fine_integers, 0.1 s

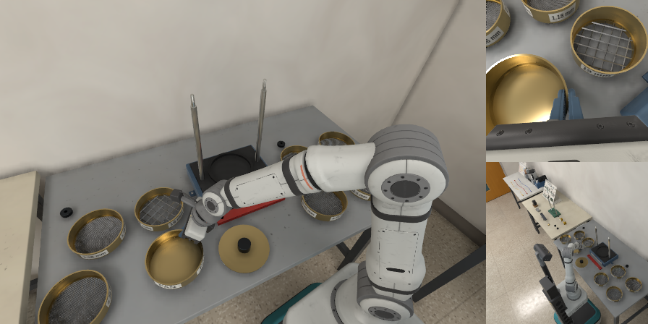R 470 349 817, 34 40 -85, 77 -64 0, 5. Base. Camera 68 422 1489, 59 -40 -70, -53 -85 3
47005,34946,81697,-25557,-11961,-7234,506,0,0,0

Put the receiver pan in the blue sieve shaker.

46801,34820,83887,-25524,-11861,-7217,0,1,0,0
